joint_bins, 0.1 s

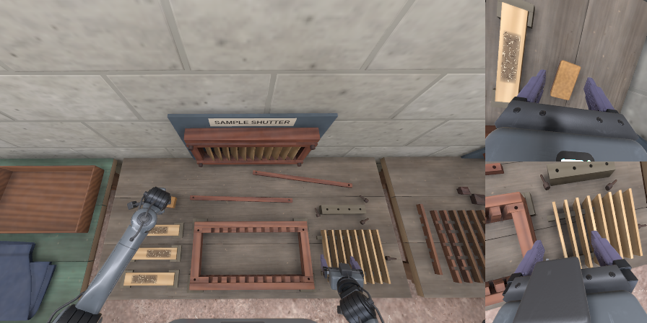R joints 6 66 -112 118 72 -47 43, 136 -357 114, 50 -20 -85, -5 -98 20, 94. L joints -11 28 -18 98 1 -79 -63, 364 364 78, 12 36 -93, 99 4 14, 75. Torso joints 636. Base. Head 0 69. Camera 216 0 943, 36 0 -93, 0 -100 0

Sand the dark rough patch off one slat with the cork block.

129 129 128 128 124 128 131 255 132 132 122 125 125 130 125 195 128 128 128 128 128 128
